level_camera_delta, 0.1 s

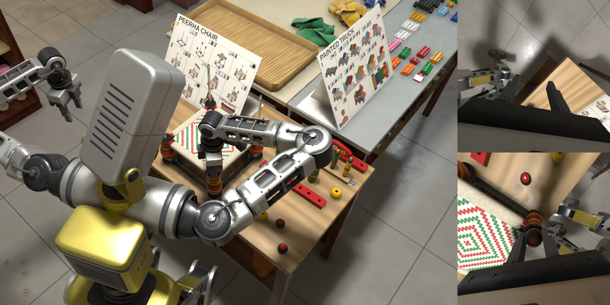R -44 1029 748, -1 100 0, 9 0 -100, 31. L -501 957 928, 0 100 0, 27 0 96, 54. Base. Camera 1899, 0 78 62, 100 0 0

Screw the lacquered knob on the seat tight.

R500500500500495500469 L500500500500500500500 B500500500
